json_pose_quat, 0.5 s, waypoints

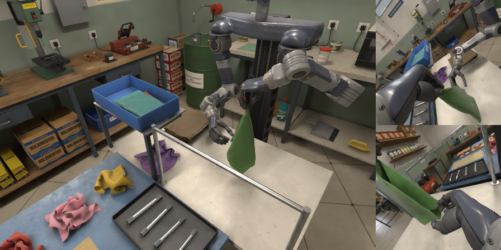R 443 144 177, -11 93 -34, 99 12 1, 30, tips 15 25 124, 21 69 125, 4 69 125, -13 70 122, -28 72 109. L 457 229 394, 2 -14 -99, -13 98 -14, 0, tips 15 -41 125, 22 -50 126, 4 -50 126, -12 -47 122, -28 -49 109. Base. Camera 1137 610 845, -55 -59 -58, -71 70 -5
{"right": {"position": [0.443, 0.144, 0.177], "rotation": [0.426, -0.539, -0.617, -0.383], "gripper": 0.030, "thumb": [0.015, 0.025, 0.124], "index": [0.021, 0.069, 0.125], "middle": [0.004, 0.069, 0.125], "ring": [-0.013, 0.070, 0.122], "little": [-0.028, 0.072, 0.109]}, "left": {"position": [0.457, 0.229, 0.394], "rotation": [0.004, -0.067, 0.995, -0.070], "gripper": 0.000, "thumb": [0.015, -0.041, 0.125], "index": [0.022, -0.050, 0.126], "middle": [0.004, -0.050, 0.126], "ring": [-0.012, -0.047, 0.122], "little": [-0.028, -0.049, 0.109]}, "base": [0.000, 0.000, 0.000]}

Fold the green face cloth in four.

{"right": {"position": [0.440, 0.180, 0.163], "rotation": [0.426, -0.540, -0.617, -0.383], "thumb": [0.015, 0.024, 0.124]}, "left": {"thumb": [0.021, -0.080, 0.101], "index": [0.019, -0.027, 0.114], "middle": [0.005, -0.036, 0.119], "little": [-0.027, -0.049, 0.110]}}
